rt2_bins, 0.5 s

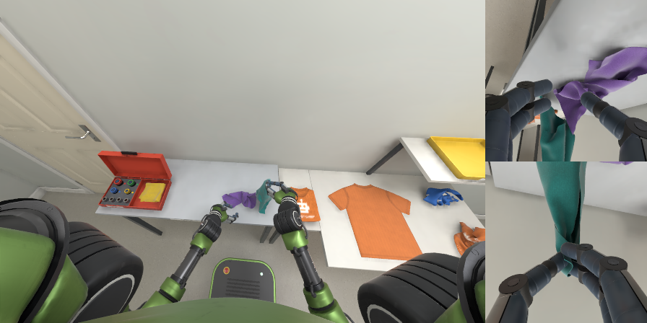R 479 -95 273, 74 44 -50, -51 86 0, 0, tips 0 -5 146, 12 3 147, -12 3 147. L 401 86 76, 39 -48 -79, 83 55 8, 32, tips 0 25 145, 12 -24 146, -12 -24 146. Base. Camera 104 6 951, 59 5 -81, 8 -100 0

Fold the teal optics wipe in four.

0 137 128 156 128 128 128 255 128 128 128 128 128 128 128 128 128 112 147 132 116 123 156 189 128 128 128 128 128 128 128 128 128 128 128 128
